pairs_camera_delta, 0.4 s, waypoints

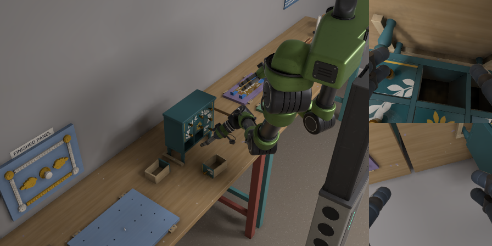R 328 -202 2045, -58 46 68, -61 32 -73, 96, tips 0 -57 145, 12 55 147, -12 56 146. L 125 74 1999, -48 31 82, -60 56 -57, 96, tips 0 57 145, 12 -56 147, -12 -57 146. Base. Camera 1375, -2 -79 -61

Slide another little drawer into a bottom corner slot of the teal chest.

R: position x=-1 y=+1 z=+0 rotation rx=+0.3 ry=+0.1 rz=+0.1 grip=+1 thumb thumb_x=+0 thumb_y=+0 thumb_z=+0 index index_x=+0 index_y=+0 index_z=+0 middle middle_x=+0 middle_y=-1 middle_z=+0 | L: position x=+9 y=+3 z=-6 rotation rx=+0.0 ry=-0.1 rz=+0.0 grip=+5 thumb thumb_x=+0 thumb_y=+4 thumb_z=+1 index index_x=+0 index_y=-4 index_z=+0 middle middle_x=+0 middle_y=-2 middle_z=+1 | base forward=+0 left=+0 turn_left=+0.0
